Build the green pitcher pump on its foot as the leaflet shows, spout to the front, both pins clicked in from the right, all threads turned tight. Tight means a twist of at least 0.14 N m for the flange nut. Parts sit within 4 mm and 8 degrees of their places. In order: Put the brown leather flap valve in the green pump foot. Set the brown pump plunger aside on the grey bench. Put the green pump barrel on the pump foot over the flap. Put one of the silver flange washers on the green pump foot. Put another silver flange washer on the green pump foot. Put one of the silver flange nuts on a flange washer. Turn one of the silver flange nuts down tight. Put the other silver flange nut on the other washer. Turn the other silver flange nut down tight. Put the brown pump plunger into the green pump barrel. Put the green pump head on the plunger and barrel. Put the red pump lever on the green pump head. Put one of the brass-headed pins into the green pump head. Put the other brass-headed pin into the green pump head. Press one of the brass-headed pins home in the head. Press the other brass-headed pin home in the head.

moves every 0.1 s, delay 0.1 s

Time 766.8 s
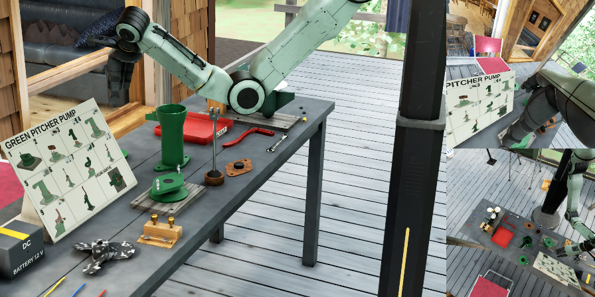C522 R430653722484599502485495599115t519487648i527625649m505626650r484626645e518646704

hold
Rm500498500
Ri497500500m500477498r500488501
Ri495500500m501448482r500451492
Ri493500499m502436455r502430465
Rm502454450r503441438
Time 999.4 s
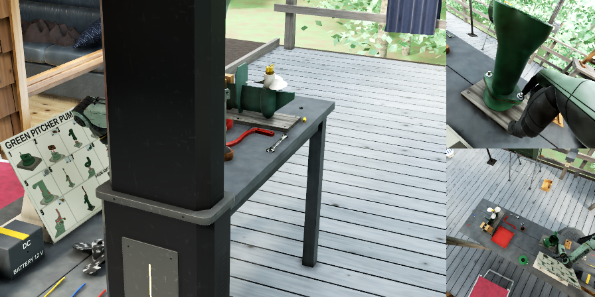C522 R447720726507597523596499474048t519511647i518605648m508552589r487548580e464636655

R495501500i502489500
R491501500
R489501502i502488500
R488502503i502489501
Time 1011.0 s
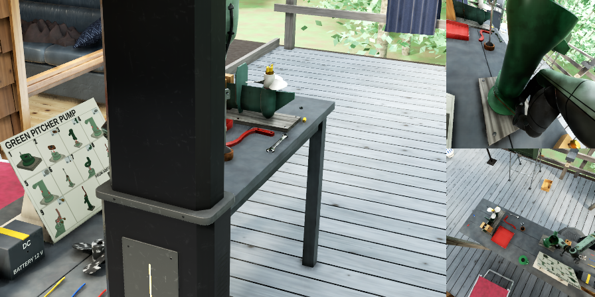C522 R458724725492597523594500533000t522541629i524568631m508552582r487549573e486649632

R499508500500511500500
R499509500499515500500t501510496i501491496
R499509500499517500500i501490496
R499508499499518500500t502511496i501489495
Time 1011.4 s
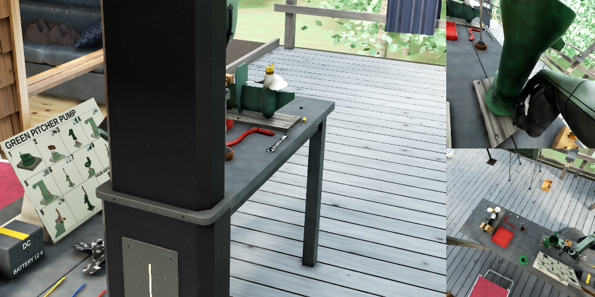C522 R457725725495597524598500520000t522541628i525568631m508552582r487550572e482647636

R499508499499518500500
R499509499499518500500i502488494m500501499
R499509499499518499500t502512496i502487494r500500499
R499509499498518500500
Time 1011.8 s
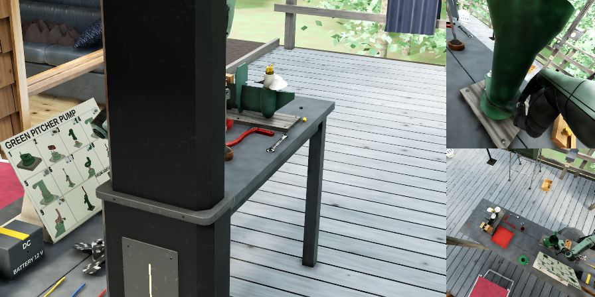C522 R457725725501597525600501492000t521541627i525568630m508553581r487550572e475644645

R499510499498518500500t503513495i502486493m500500499
R499510498499517500500
R499510498499517500500
R499509498499518500500t503515494i503484492m500500499r500501499
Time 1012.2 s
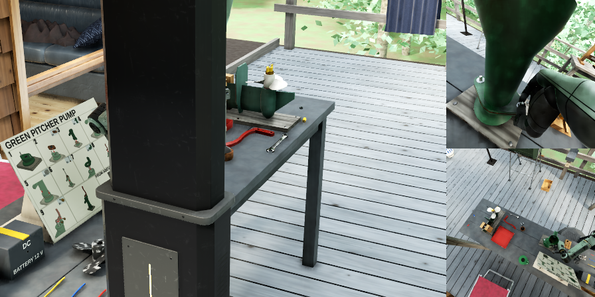C522 R457725725509597524593500463000t521541627i524569630m508553580r487550571e468637657

R498509498499518500500
R499509499499514500500
Rt503516493i501483491m500500498r500500499
hold
